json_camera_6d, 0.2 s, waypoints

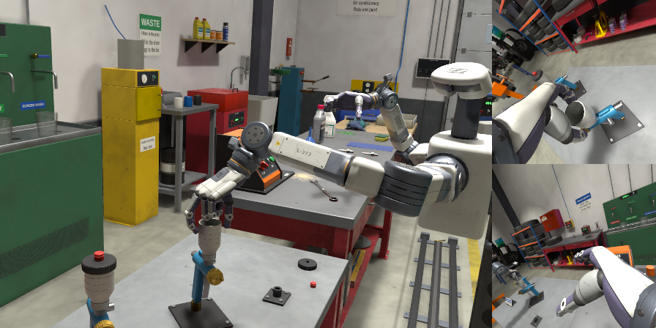R 340 -189 1632, -48 58 -66, -87 -43 25, 96, tips 15 -12 123, 21 106 124, 4 106 125, -13 107 122, -28 104 102. L -80 138 1064, -5 97 24, 90 -5 42, 62, tips 15 -8 125, 24 -85 125, 7 -85 125, -10 -41 66, -21 -39 60. Base. Camera 654, 5 -97 -24
{"right": {"position": [0.340, -0.189, 1.632], "rotation": [0.137, -0.695, -0.705, -0.867, -0.429, 0.255], "gripper": 0.096, "thumb": [0.015, -0.012, 0.123], "index": [0.021, 0.106, 0.124], "middle": [0.004, 0.106, 0.125], "ring": [-0.013, 0.107, 0.122], "little": [-0.028, 0.104, 0.102]}, "left": {"position": [-0.080, 0.138, 1.064], "rotation": [-0.425, -0.236, 0.874, 0.904, -0.053, 0.425], "gripper": 0.062, "thumb": [0.015, -0.008, 0.125], "index": [0.024, -0.085, 0.125], "middle": [0.007, -0.085, 0.125], "ring": [-0.010, -0.041, 0.066], "little": [-0.021, -0.039, 0.060]}, "base": [0.000, 0.000, 0.000]}

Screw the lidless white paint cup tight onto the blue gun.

{"right": {"position": [0.339, -0.188, 1.633], "rotation": [0.137, -0.696, -0.705, -0.867, -0.429, 0.255], "gripper": 0.096, "thumb": [0.015, -0.012, 0.123], "index": [0.021, 0.106, 0.124], "middle": [0.004, 0.106, 0.125], "ring": [-0.013, 0.107, 0.122], "little": [-0.028, 0.104, 0.102]}, "left": {"position": [-0.082, 0.138, 1.065], "rotation": [-0.802, -0.183, 0.568, 0.595, -0.159, 0.788], "gripper": 0.063, "thumb": [0.015, -0.008, 0.125], "index": [0.024, -0.086, 0.125], "middle": [0.007, -0.086, 0.125], "ring": [-0.010, -0.041, 0.065], "little": [-0.021, -0.039, 0.059]}, "base": [0.000, 0.000, 0.000]}
